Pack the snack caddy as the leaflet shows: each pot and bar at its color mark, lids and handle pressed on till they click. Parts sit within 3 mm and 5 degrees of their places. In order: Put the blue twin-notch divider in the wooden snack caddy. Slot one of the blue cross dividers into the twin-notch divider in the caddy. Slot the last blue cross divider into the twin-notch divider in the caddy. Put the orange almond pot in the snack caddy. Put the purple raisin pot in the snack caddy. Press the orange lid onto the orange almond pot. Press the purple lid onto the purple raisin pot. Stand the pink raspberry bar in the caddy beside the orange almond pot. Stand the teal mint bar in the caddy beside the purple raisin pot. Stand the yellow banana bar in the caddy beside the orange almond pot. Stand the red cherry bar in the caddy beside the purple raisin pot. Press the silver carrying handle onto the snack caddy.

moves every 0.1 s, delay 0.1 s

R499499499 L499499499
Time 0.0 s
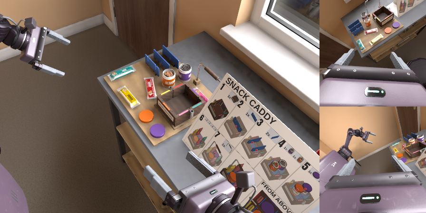C552 R506641321439517577575543550110e496653212 L425667429570569518496529404110e320649378

R499498499 L499497499
R499493499e500493501 L499493499e501493501
R499486499e500486501 L499486499e500486501
R499480499e500481501 L499480499e500481501
R499476498e501479502 L499476499e501480503
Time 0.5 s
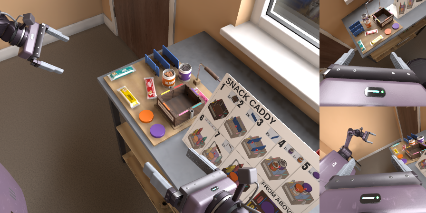C552 R506634321439517577575543550110e496647212 L425660429570569518497528404110e320644378

R499476498e501478501 L500476499e501478503
R499479499e500479501 L500478499e501479502
R499479499e500479501 L499478499e501479501
R499478499e500478501 L499478499e500478501
R499478499e500478501 L499478499e500478501
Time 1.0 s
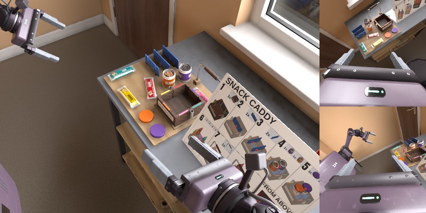C552 R506623321439517577575543550110e497636213 L425649429570569518496528404110e320632378

R499480499e500479501 L499480498e500479501
R499479499e500479501 L500479499e500479501
R499480499e500480501 L500479499e501479501
R499480498e500480501 L499479499e501480501
R499478498e500478501 L499478499e501479501
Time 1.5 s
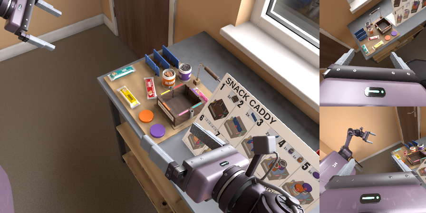C552 R506611321439517577575543550110e496624213 L425638429570569518496528404110e320621378

R499478499e500477500 L499478499e500478501
R499482499e500480500 L499482499e500480500
R499487499e500484500 L499487499e500484499
Re500491500 Le501490500
L499498498
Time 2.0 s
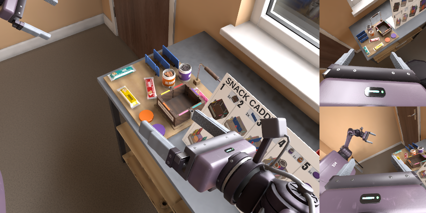C552 R506604321439517577575543550110e496615212 L425630429570569518496528404110e320611377

hold
R499498498
hold
hold
B499503498
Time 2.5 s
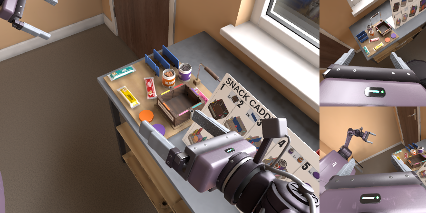C552 R506603321439517577575543550110e496615212 L425630429570569518496528404110e320612377

B498509492
B496518485
L498500502 B494526479
B492533474
B490540468
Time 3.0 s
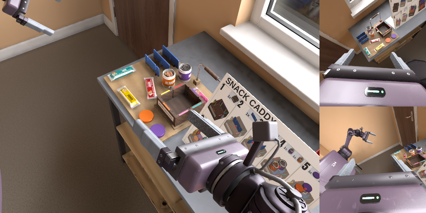C552 R501603323445517582579543544110e485615215 L428630437571569513489529405110e319612391

B489546463
B489550459
B488554456
B488558453
B487561451
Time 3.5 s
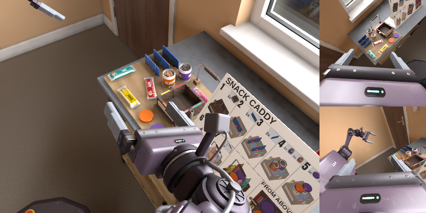C552 R491603330458517589584543532110e457615226 L436630453572569502475529407110e322611427

B487562450
B487562449
B487562450
B487560452
B488557454
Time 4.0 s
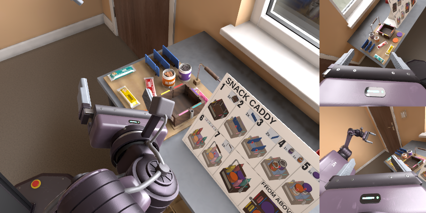C552 R479603343477517596589543514110e427615246 L451630474571569487456528415110e333611469

B488553457
B489548461
B490542465
B492536470
B493529476
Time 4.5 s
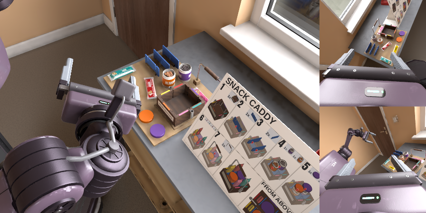C552 R473603351490517598590543502110e406615263 L462630485569569478446528421110e346611498

B495522482
B497514488
B498506495
hold
hold
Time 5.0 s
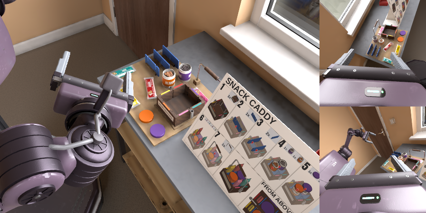C552 R472603353493517598590543499110e401615269 L466630487568569475443528423110e350611505

hold
hold
hold
hold
hold
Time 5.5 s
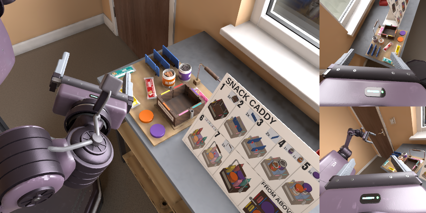C552 R472603353493517598590543499110e402615269 L466630488568569475443528423110e350611505

hold
L506514495499502502460
L513530492497505504460
L519541490497507505460
L521546489497507506460e528496514
L520548489497507507460e533497516
